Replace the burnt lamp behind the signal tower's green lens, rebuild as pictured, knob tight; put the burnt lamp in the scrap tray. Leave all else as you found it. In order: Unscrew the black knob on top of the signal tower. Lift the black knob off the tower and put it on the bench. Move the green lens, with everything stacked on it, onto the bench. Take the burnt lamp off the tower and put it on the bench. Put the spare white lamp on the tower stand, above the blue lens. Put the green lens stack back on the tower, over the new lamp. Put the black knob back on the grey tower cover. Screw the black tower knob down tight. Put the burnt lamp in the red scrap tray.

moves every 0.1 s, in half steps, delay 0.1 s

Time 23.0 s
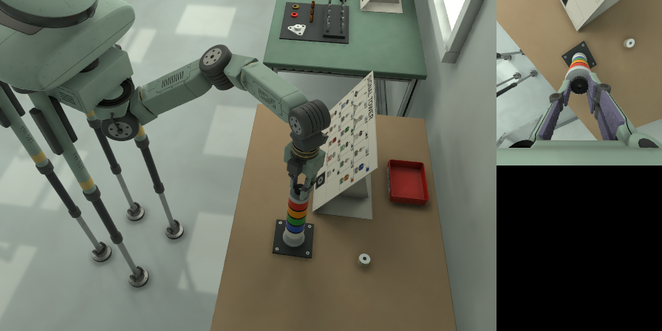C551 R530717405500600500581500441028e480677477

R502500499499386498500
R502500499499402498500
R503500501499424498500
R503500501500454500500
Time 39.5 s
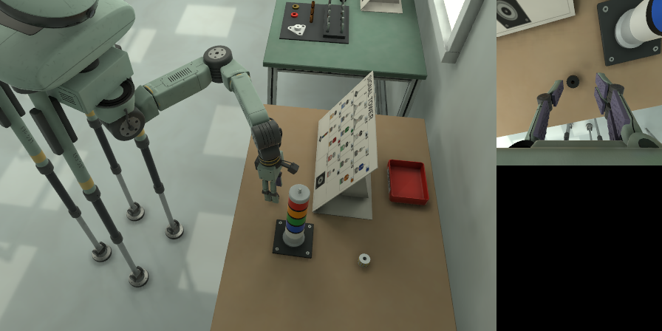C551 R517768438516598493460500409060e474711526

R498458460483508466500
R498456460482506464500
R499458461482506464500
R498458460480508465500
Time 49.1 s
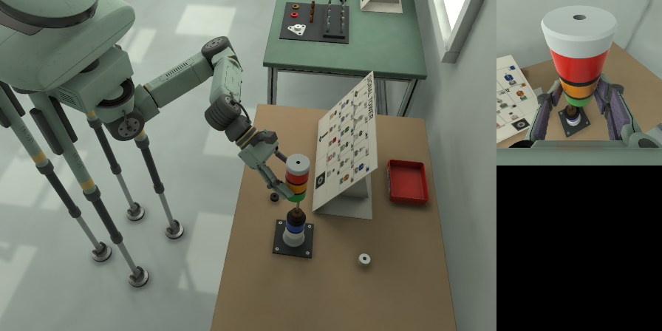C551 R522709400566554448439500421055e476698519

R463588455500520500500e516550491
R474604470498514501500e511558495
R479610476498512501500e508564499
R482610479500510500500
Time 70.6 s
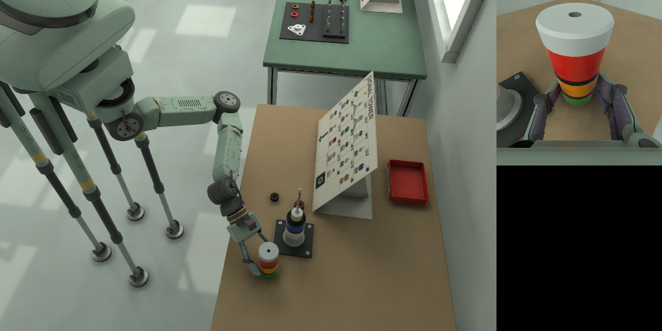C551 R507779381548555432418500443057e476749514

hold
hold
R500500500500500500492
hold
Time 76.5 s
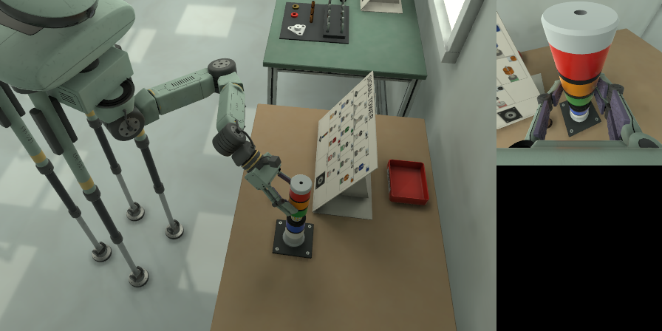C551 R527737407571555455446500416055e477721523

R500528500
R500528500
R500528500
R502524499
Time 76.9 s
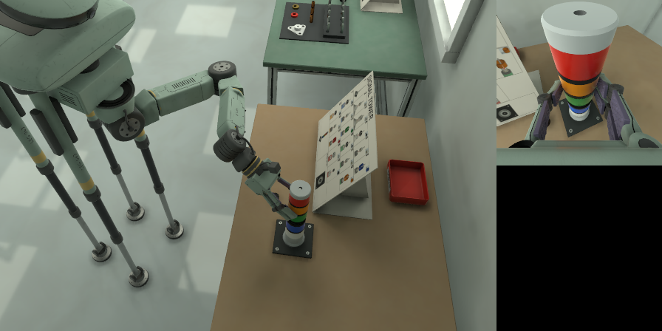C551 R527743407571555455446500416055e477724523

R502516499
R500506500
hold
R500500500500500500504
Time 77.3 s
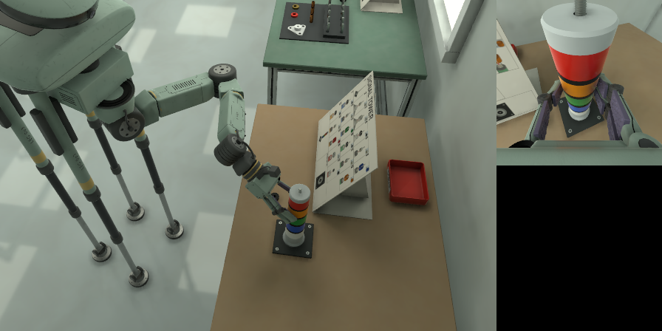C551 R527747406571555455446500416055e476727523

R500500500
hold
hold
R500502500500500500511
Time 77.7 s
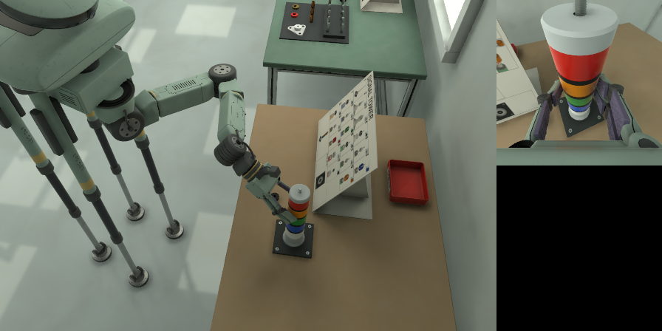C551 R527747406571555455446500416055e476727523

hold
hold
hold
hold
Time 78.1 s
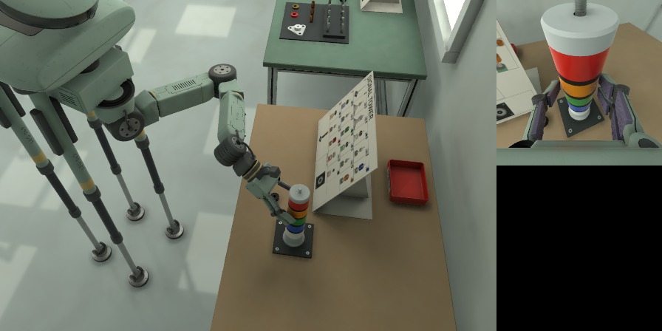C551 R527747406571554455446500416066e476727523

hold
R486494508500500500512
R468488521
R448482540502498504500e477480536
R438486553507498510481
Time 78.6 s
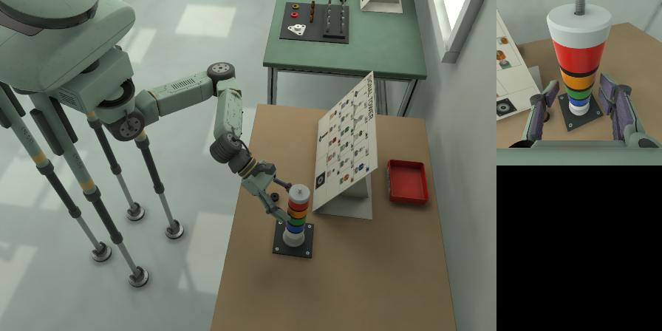C551 R523745409571555455446500416072e475727525

R457506551513496520500
R482530545517494530500
R500540539519492533500
R502542540521494532500
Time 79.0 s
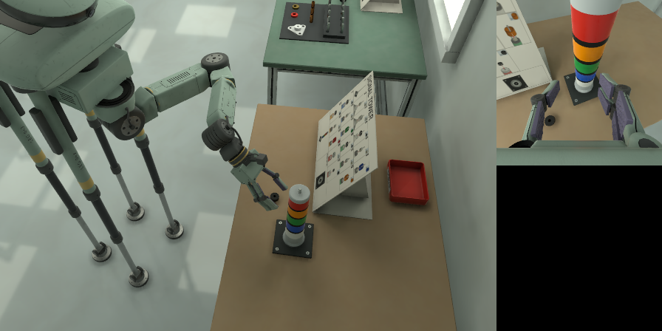C551 R516748420562569463449500414064e471721531

R501540539519494533500
R503542538519494533500
R503540536519492533500
R501540537516492532500
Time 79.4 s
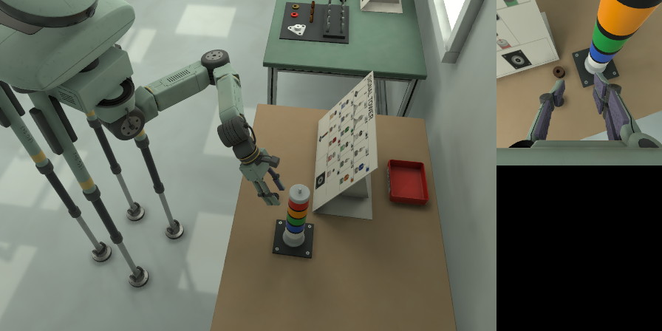C551 R516756427546585476453500412050e472718531

R501540537517494534500
R503540538517494534500
R503538538517494534500
R501538537516494532500
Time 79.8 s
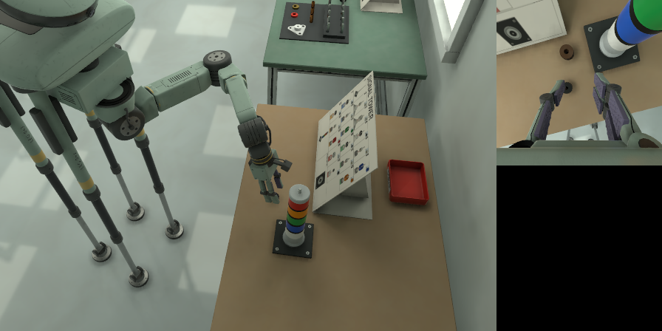C551 R517765435524596488457500410050e473717528

R499534533514494531500
R500532530512494528500
R501524523509496520500
R501514513505498511500
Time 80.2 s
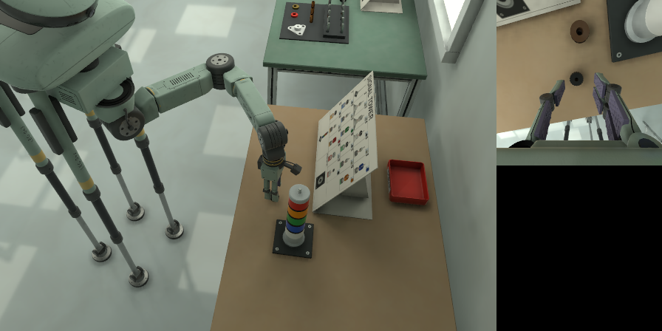C551 R517772442504600498461500408050e476718525

R500506504502498506500
hold
hold
R502510499
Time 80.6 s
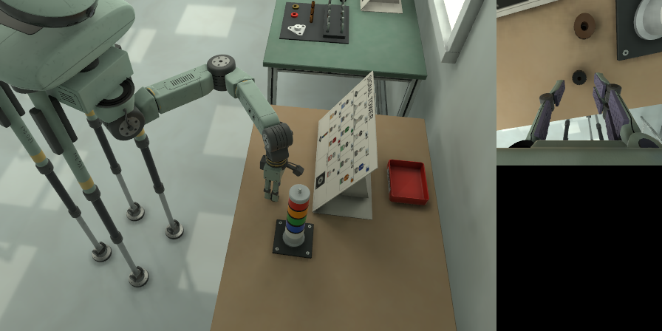C551 R517773443500600500462500407050e476718524

R504520498
R502534499
R502538499
R500530500
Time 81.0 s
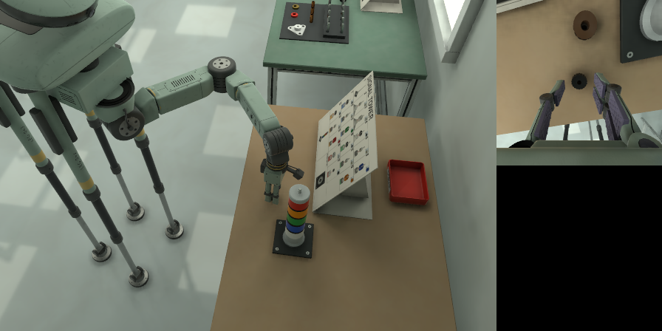C551 R517778443500600500462500407050e476720524

R500518500500500500474
R500510500
R500506500
hold
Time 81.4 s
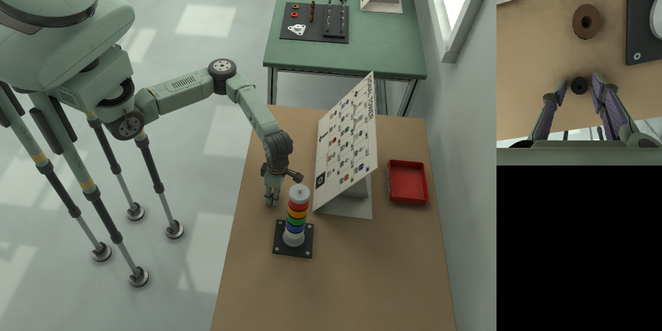C551 R517782443500600500462500407035e476722524

R500500500
hold
hold
R500480500500500500494
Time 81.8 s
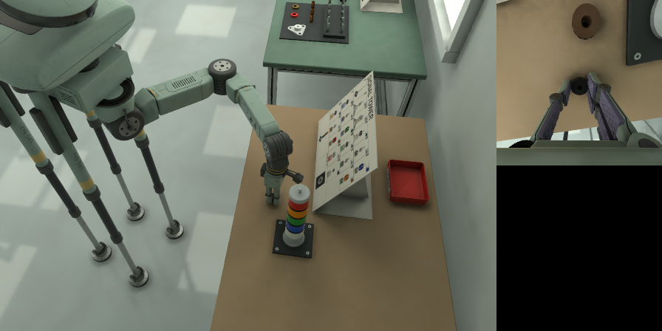C551 R517782443500600500462500407028e476722524

R500454500500496500500
R504422498500480500500
R507400495500464500500
R508388492500444500500
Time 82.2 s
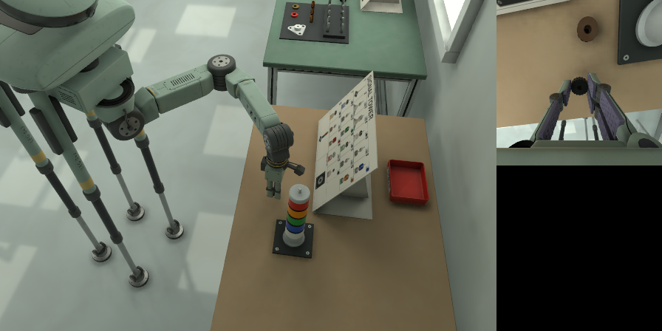C551 R518770443500600500471500404028e477718523

R509388490500430500500
R510388483501424502500e502414471
R513388475501422502500e499400461
R515392465500424500500e501412452
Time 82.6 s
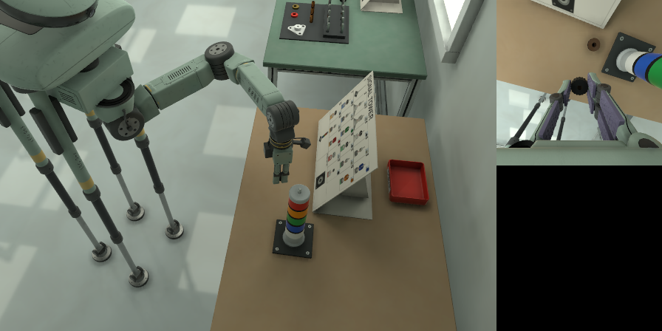C551 R520747440500600500521500402028e477703519

R516398456500426500500
R516402447500426500500
R516406441500426500500e510452424
R516418436502426499500e511460419
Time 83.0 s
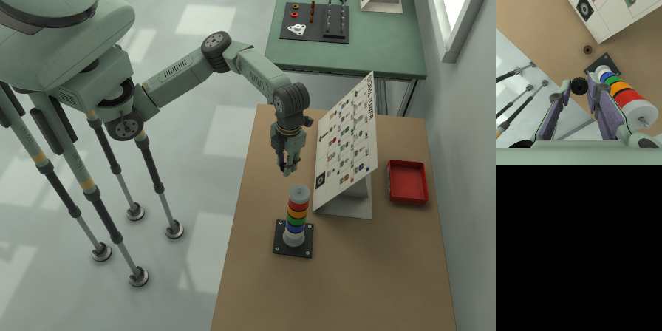C551 R523725430500600500568500427028e478686508

R519434433502424499500
R520458430501422497500
R520476430499422498500
R518492436499428498500
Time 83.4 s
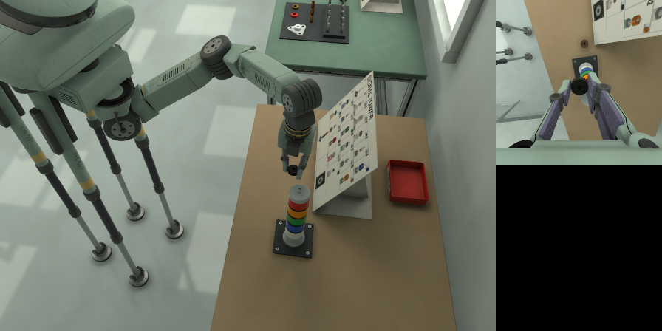C551 R527713416500600501596500473028e479678490

R517500443499434498500
R512504458499452498500
R508502473499470498500
R504502489499486498500
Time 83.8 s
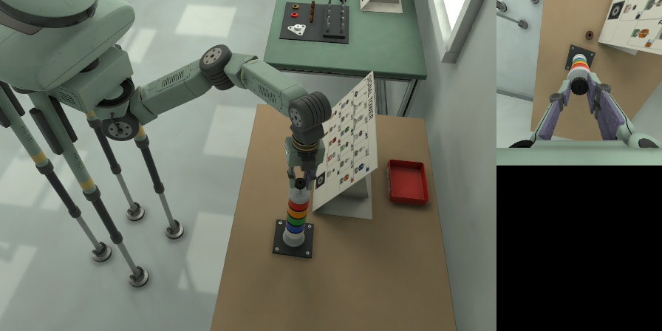C551 R530713405500600500599500515028e480677477

R501500497
hold
hold
R500502500
R498506501
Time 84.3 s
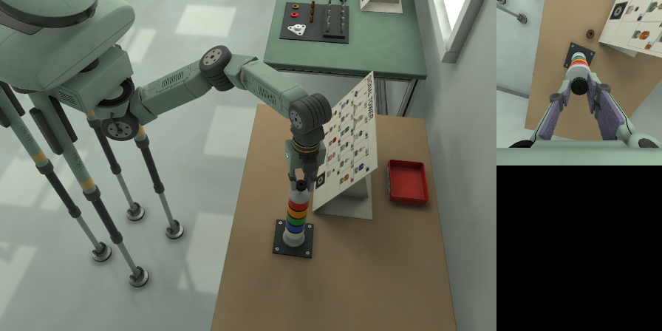C551 R530713405501600500598499518028e480676476

R498510501
R500510500
R500510500
R500510500
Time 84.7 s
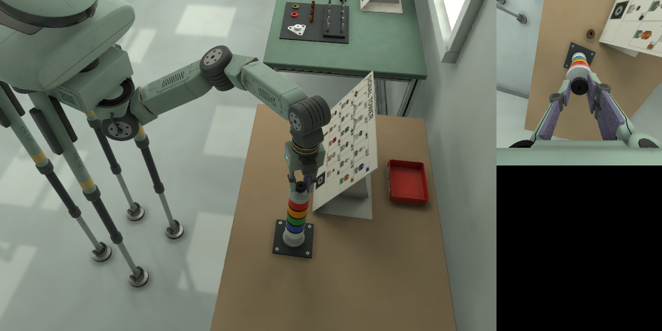C551 R530715405501600500598499518028e480677476

R500510500
R500510500
R500510500
hold
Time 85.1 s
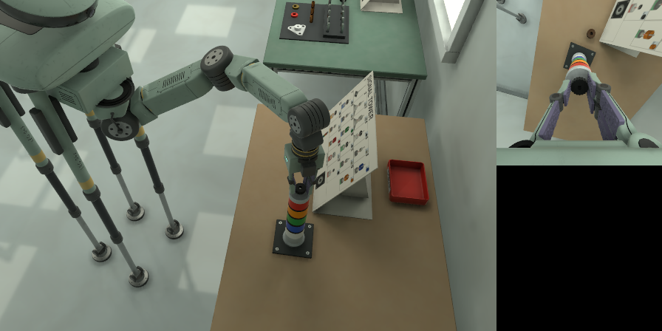C551 R530717405501600500598499518028e480678477

hold
R500502500501528502500
R500502500501558502500
R500502500500586500500
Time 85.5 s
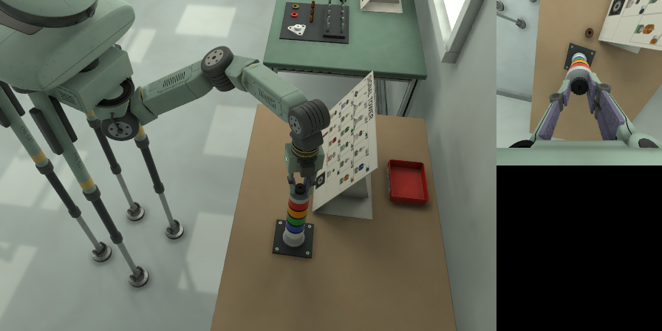C551 R530717405500600500600500506028e481678477

R500502500500606500500
R502502499500616500500
R502502499500620500500
R502502499500618500500
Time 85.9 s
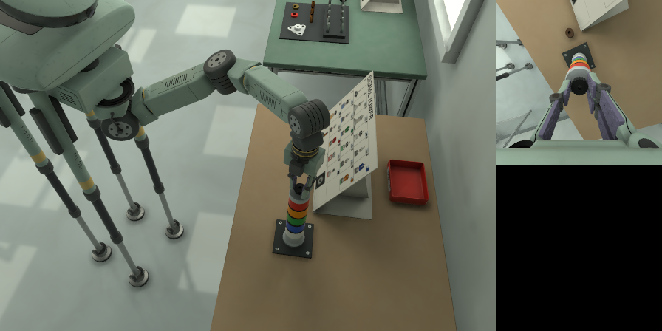C551 R530717405500600500578500437028e482681477

R502502499500618500500
R500502500500618500500
R500502500500618500500
R500502500501618502500
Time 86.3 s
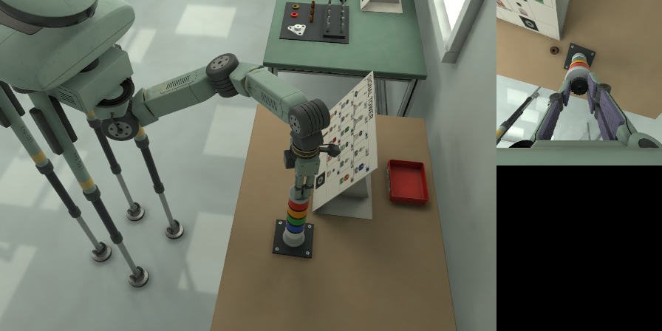C551 R530717405501600500504500400028e483684477

R500502500501616502500
R500502500500618500500
R500502500500614500500
R500502500500614500500
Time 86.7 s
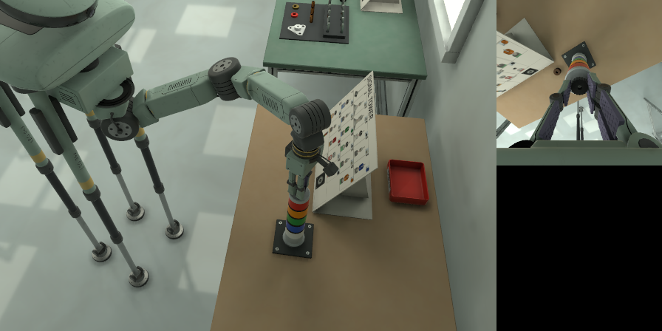C551 R530717405500600500429500430028e484686477

R499502498500616500500
R499502498500618500500
R500502500500616500500e499496498
R500502500500618500500
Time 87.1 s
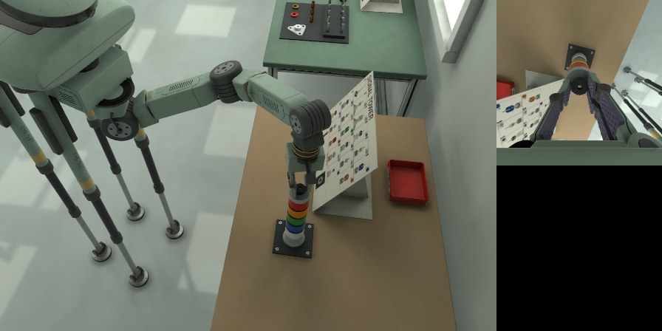C551 R530717405500600500400500505028e485688476

R500502500500616500500
R500502500500616500500
R500502500500616500500
R500502500500616500500e495490504
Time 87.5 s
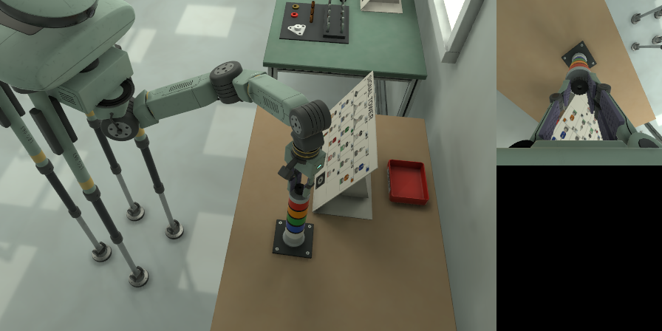C551 R530717405500600500437500578028e485689476

R500502500500616500500
R500502500500614500500
R500502500500612500500
R500502500499598498500
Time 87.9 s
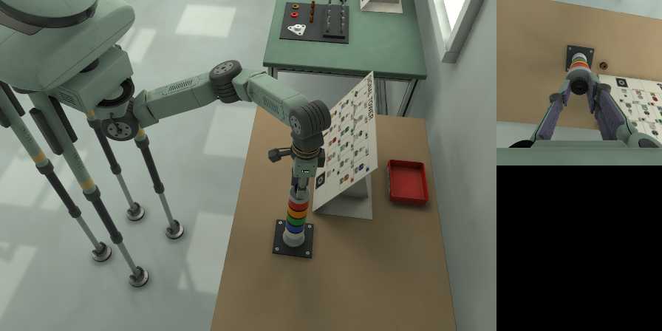C551 R530717405500600500514500599028e485688476

R500502500500578500500
R500502500500546500500
hold
hold
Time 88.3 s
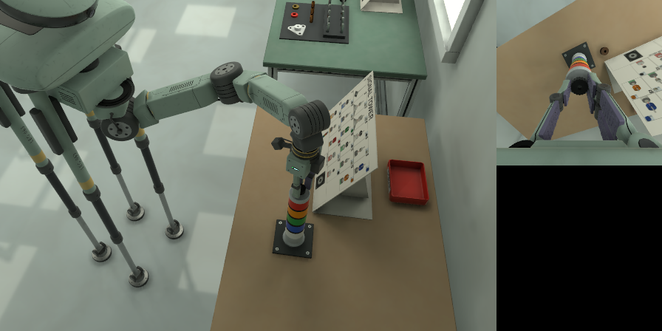C551 R530717405500600500558500582028e485689476

hold
R500502500500472500510
R500502500500442500500
R502502499500416500500
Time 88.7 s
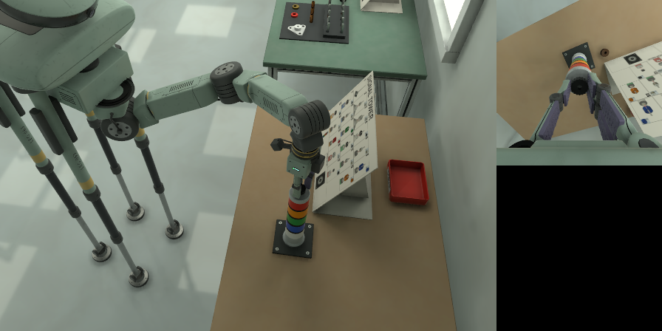C551 R530717405500600500547500588030e485689476

R502498499500400500500
R500498500500390500500
R500500500500390500500
R500500500500386500500
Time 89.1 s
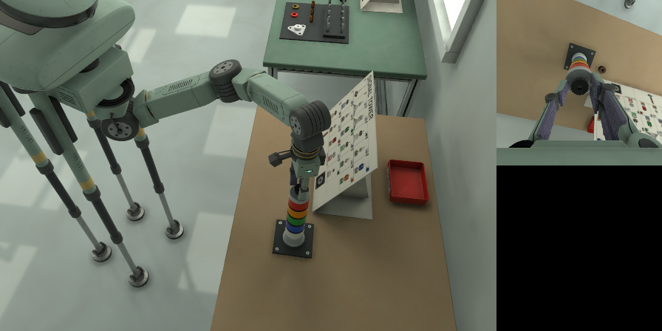C551 R530717405500600500477500597038e485688476

R500500500500388500500
R500500500499388498500
R500498500499390498500
R501498502500388500500
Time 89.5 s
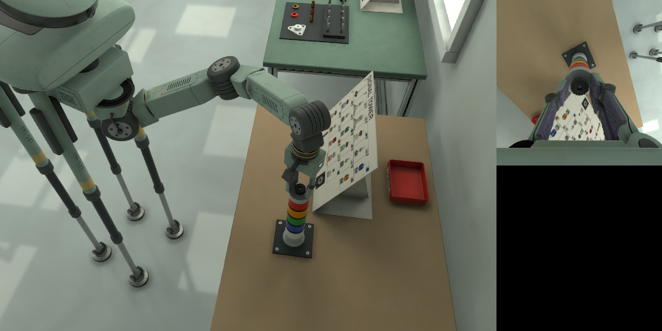C551 R530717405500600500414500552038e484685477

R501500502500386500500
R500500500500386500500
R500500500500388500500
R500500500500388500500
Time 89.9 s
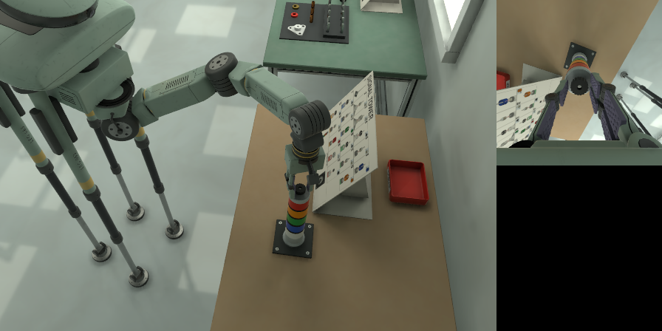C551 R530717405500600500404500473038e483683477

R500500500500390500500
R500500500500388500500
R500500500500390500500
R500500500500388500500
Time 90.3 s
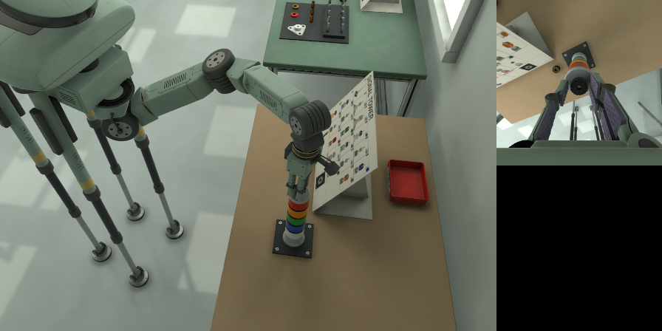C551 R530717405500600500452500412038e481680477

R500498500499386498500
R500500500500388500500e497496503
R500500500500388500500
R500502500500388500500e500500500
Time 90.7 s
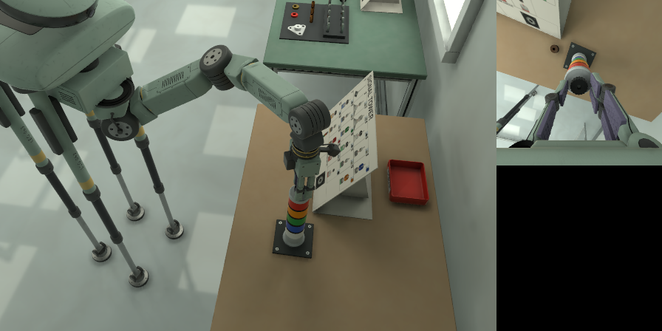C551 R530717405500600500530500405038e480677477

R500500500500388500500e503506501
R500500500500390500500
R500500500500392500500
R500498500500406500500
